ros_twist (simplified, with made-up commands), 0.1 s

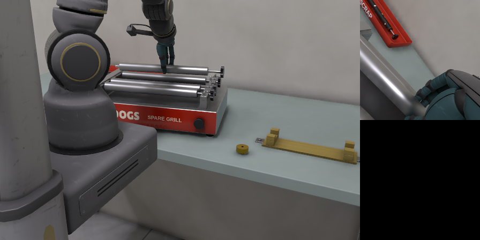R 491 45 148, 5 1 -100, 98 20 5, 19, tips 13 24 104, 17 54 105, 4 55 105. Base. Camera -448 -441 398, 84 39 -36, 43 -90 1

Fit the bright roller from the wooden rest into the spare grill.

twist: {linear: {x: -0.003, y: 0.006, z: -0.009}, angular: {x: 0.00, y: 0.00, z: 0.00}}
gripper: {position: 0.004}
thumb: {thumb_x: 0.000, thumb_y: 0.000, thumb_z: 0.000}
index: {index_x: 0.000, index_y: 0.000, index_z: 0.000}
middle: {middle_x: 0.000, middle_y: 0.000, middle_z: 0.000}
cmd_vel: {linear: {x: 0.000, y: 0.000}, angular: {z: 0.00}}
